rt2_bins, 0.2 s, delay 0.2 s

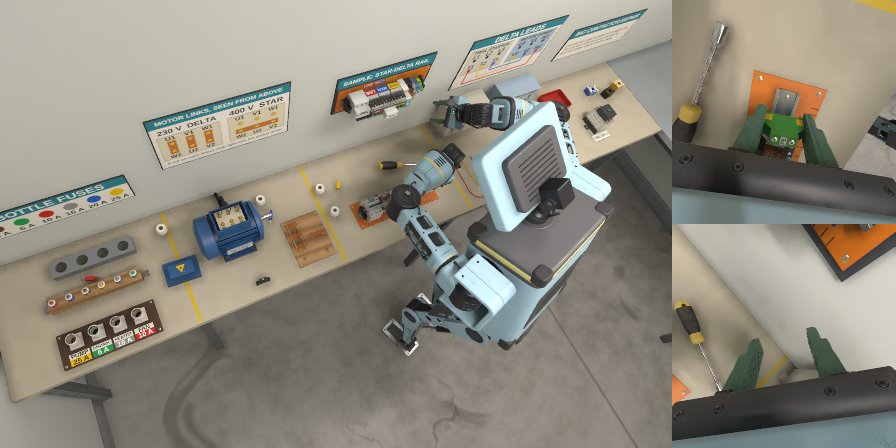R 571 -232 257, 72 2 -69, 55 -62 56, 53. L 404 -131 71, 4 -3 -100, -97 25 -5, 41. Base. Camera 156 884 1560, 21 -36 -91, -66 -74 14

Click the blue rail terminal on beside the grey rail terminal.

0 128 128 128 128 128 128 133 128 129 121 128 128 128 184 128 128 128
